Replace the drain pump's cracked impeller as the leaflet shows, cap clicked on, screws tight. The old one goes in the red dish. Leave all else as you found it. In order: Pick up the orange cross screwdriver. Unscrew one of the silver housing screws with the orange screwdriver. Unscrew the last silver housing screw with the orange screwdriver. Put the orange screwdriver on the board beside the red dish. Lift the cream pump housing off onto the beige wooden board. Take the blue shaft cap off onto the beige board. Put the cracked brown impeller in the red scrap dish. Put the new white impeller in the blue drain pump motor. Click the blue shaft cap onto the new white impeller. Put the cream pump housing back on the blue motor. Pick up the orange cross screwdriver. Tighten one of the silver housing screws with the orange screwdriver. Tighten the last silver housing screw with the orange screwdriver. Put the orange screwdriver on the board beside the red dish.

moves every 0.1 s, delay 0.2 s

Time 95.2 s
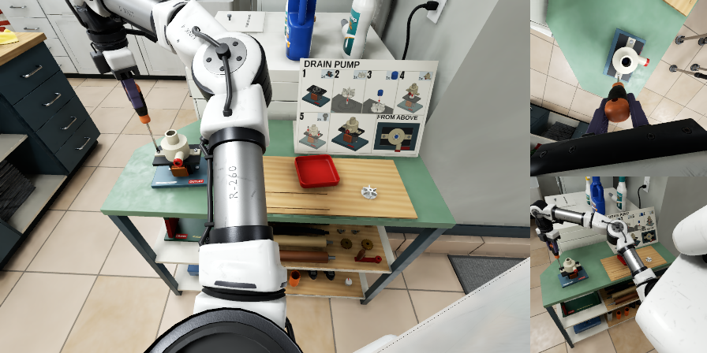C548 R418579387500600500546500411031e488535330 E476548

R500503499501452501500
R501503498501439501500
R502503498501437501500
R503503499501436501500
R503503500500436501500
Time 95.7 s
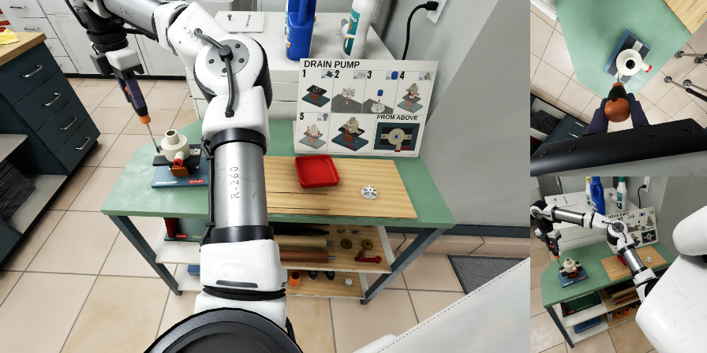C548 R418579386501600500588500453031e489537331 E476548

R503503500500436501500
R503503501501436501500
R504503501501436501500
R503503502500436501500
R503503503500436501500
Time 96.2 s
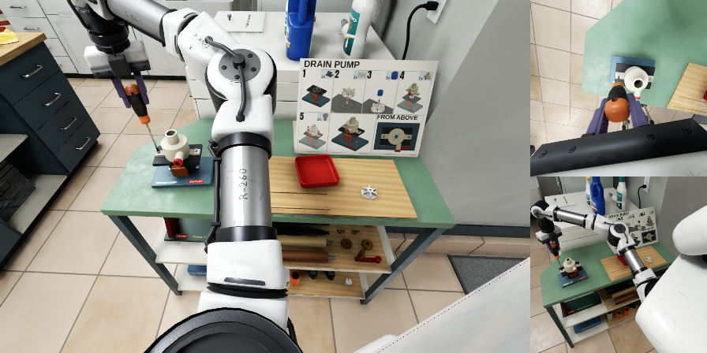C548 R419579386500600500581500559031e491541333 E476548

R502503503500436501500
R502503503501437501500
R501503503501437501500
R500503504500436501500
R500503504500436501500
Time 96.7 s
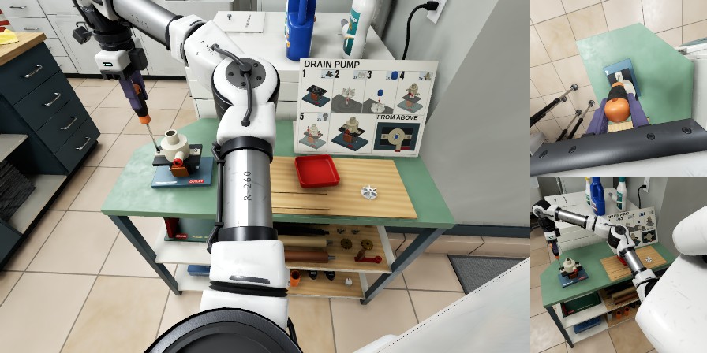C548 R420579387500600500483500599031e491544334 E476548

R499503503501436501500
R498503502501436501500
R497503502501436501500
R498503502501436501500
R498503501501436501500
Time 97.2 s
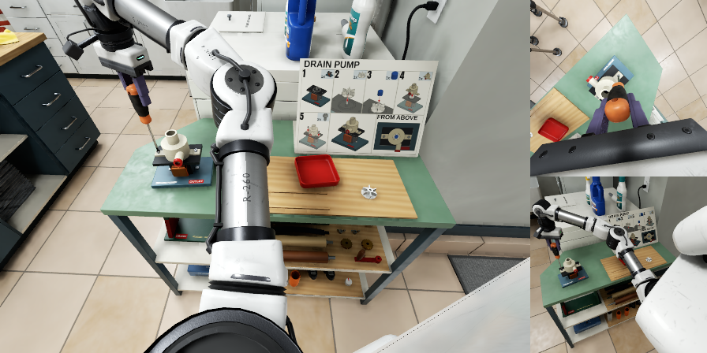C548 R420579388500600500404500528031e489546335 E476548

R497504501501440500500
R498504501501461500500
R499504501500484500500
hold
hold
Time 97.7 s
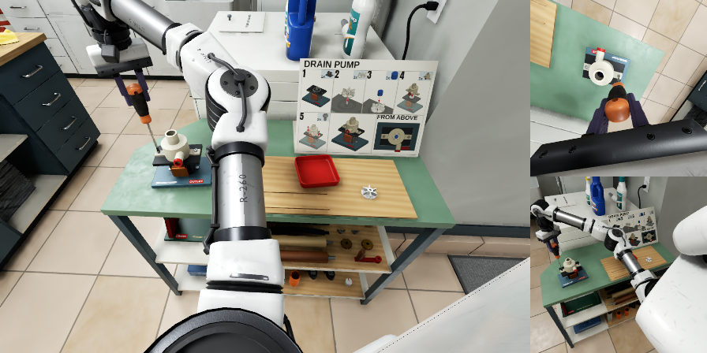C548 R419579388500600500418500442031e487548335 E476548

R500494500
R500483500
R500466500
R501454499
R506447495501504500500
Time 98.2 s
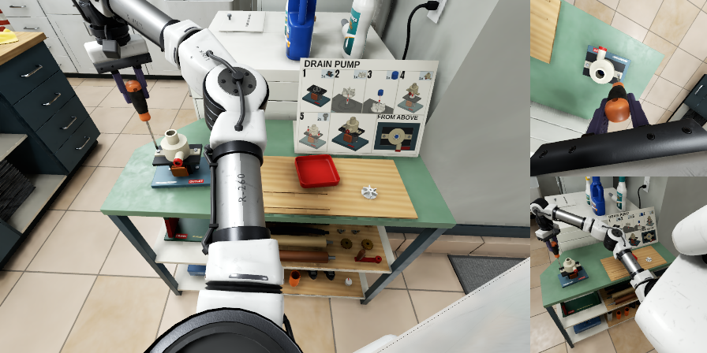C548 R418574388500600500419500442031e485544334 E476548

R513450490503509500500
R524467483504516501500
R534488475505523501500
R541505471505527501500
R543515467505529501500e573499488
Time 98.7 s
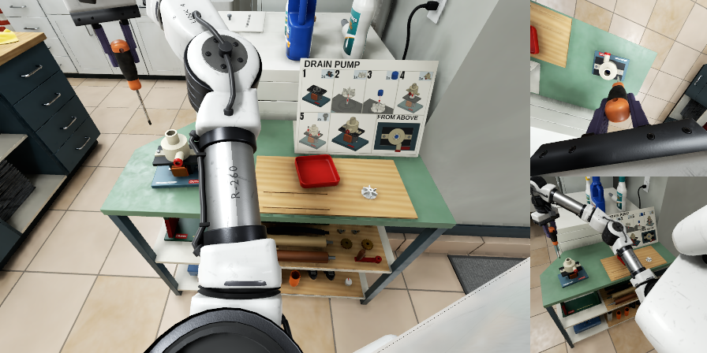C548 R425553383499600505410501456031e494534330 E476548

R544520466506530501500
R544521466506530500500
R545521466506530500500
R545521467506531499500
R547521469506531498500
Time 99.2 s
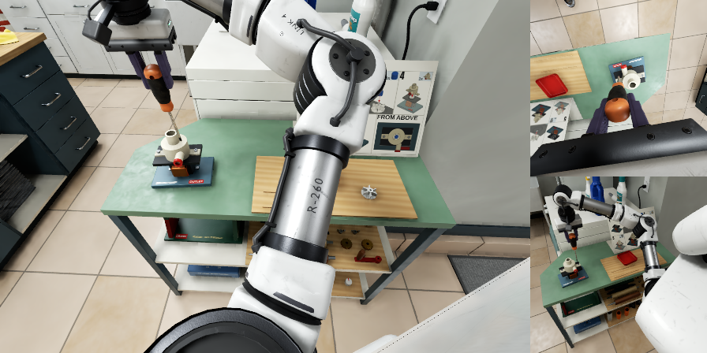C548 R448561367503599517400501507031e528533321 E476548

R549522472505531497500
R551524479505532496500
R554525487505533495500
R556525497505532495500e526507479
R556524504505531494500e522510483
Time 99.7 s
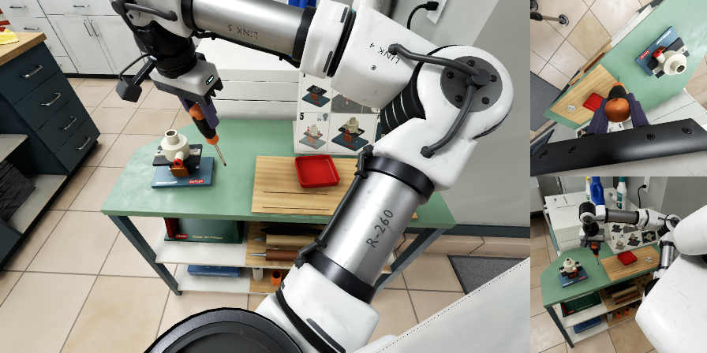C548 R473572354518596523419501559031e548531305 E476548

R556524507504530494500e518512487
R556524508503530493500e516511489
R555524508503530493500
R554524508502529493500
R551524507501527493500
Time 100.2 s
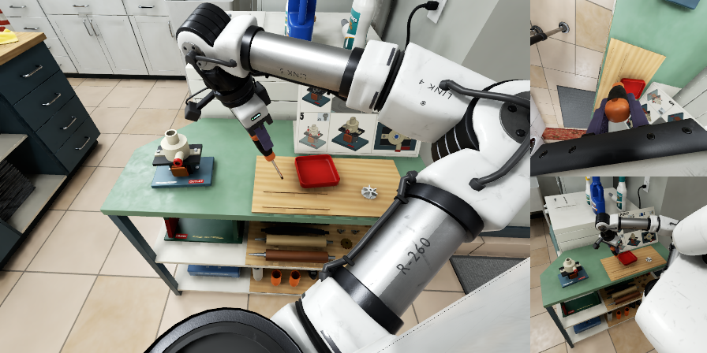C548 R502585356538591515462501593031e557537298 E476548

R545526506501525494500e504501495
R532526504501518495500e502502498
R516523502501509498500
R504516500
R500507500500500500500
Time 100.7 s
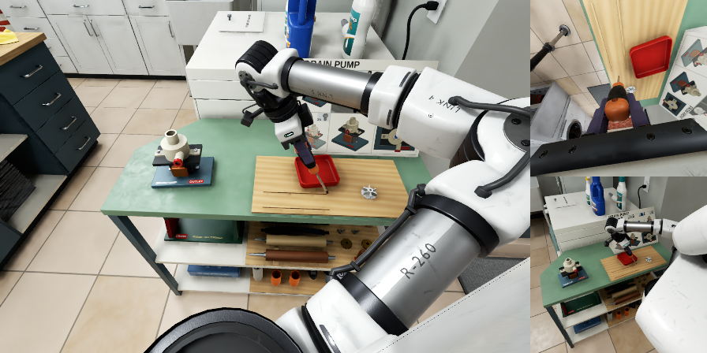C548 R524598359550587498503500600031e559539296 E476548

hold
hold
R502504501500500500507
R504509502
R506512503
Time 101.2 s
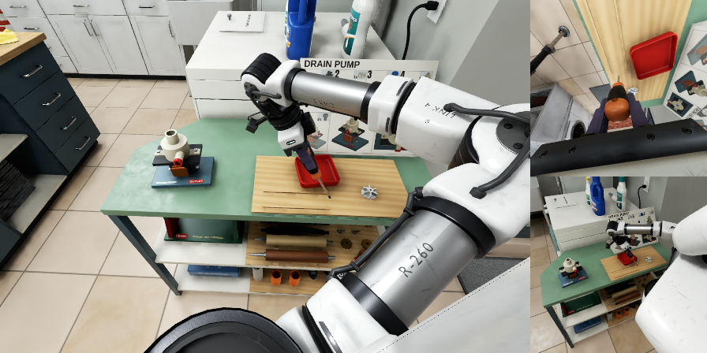C548 R525601359550587498504500600031e560540296 E476548

R504512503
R497511502
R489510502
R481514502
R476520501500500500507
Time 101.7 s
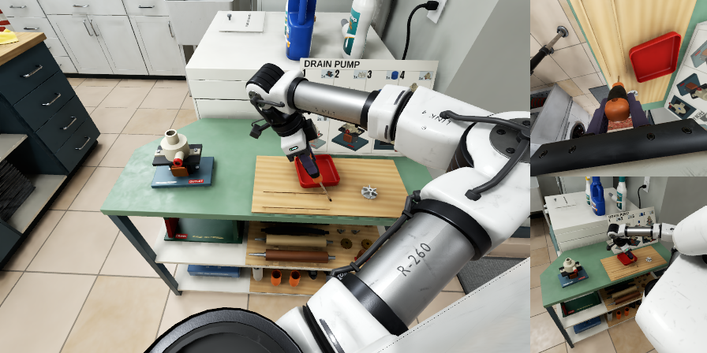C548 R525607361550586498504500600032e559542299 E476548

R476524501
R477526501
R480527501
R482529501
R484530501
